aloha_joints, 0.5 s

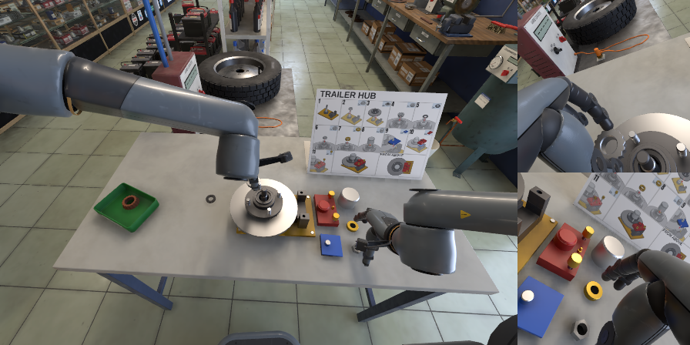R joints 112 105 -146 142 -153 49 -82, 362 -291 935, -1 2 -100, 97 -25 -1, 96, tips 17 -13 122, 29 106 123, 6 107 124, -13 40 67. L joints 104 48 -101 112 -118 64 -65, 504 2 1025, 4 -17 -98, -97 -26 1, 20, tips 16 -20 123, 25 -69 124, 6 -45 64, -14 -42 57. Torso joints 727. Head -2 49. Camera 128 -3 1479, 66 -2 -75, -4 -100 0
[1.823, 0.838, -1.769, 1.948, -2.057, 1.124, -1.140, 0.21, 0.016, -0.020, 0.123, 0.025, -0.069, 0.124, 0.006, -0.045, 0.064, -0.014, -0.042, 0.057, 1.952, 1.836, -2.549, 2.481, -2.673, 0.860, -1.435, 1.00, 0.017, -0.013, 0.122, 0.029, 0.106, 0.123, 0.006, 0.107, 0.124, -0.013, 0.040, 0.067, 0.727, -0.037, 0.851]

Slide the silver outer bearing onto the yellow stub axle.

[1.826, 0.753, -1.736, 1.931, -2.042, 1.168, -1.096, 0.05, 0.019, -0.036, 0.120, 0.025, -0.055, 0.120, 0.006, -0.045, 0.064, -0.013, -0.043, 0.057, 1.952, 1.842, -2.551, 2.480, -2.674, 0.855, -1.440, 1.00, 0.017, -0.012, 0.121, 0.029, 0.106, 0.124, 0.006, 0.107, 0.124, -0.013, 0.040, 0.066, 0.727, -0.037, 0.850]
